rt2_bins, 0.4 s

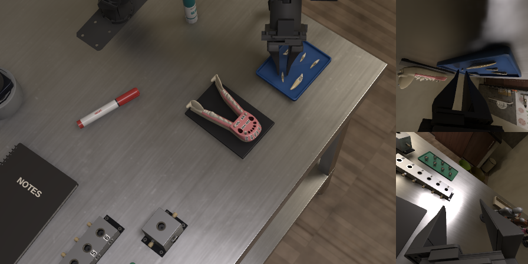R 275 -311 130, 86 8 -51, 41 -70 58, 75. L 427 380 20, 42 -60 -68, 82 57 0, 14. Camera 749 -150 1166, -30 26 -92, 78 62 -8

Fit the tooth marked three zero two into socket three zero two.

0 128 128 128 128 128 128 0 129 127 127 129 128 127 208
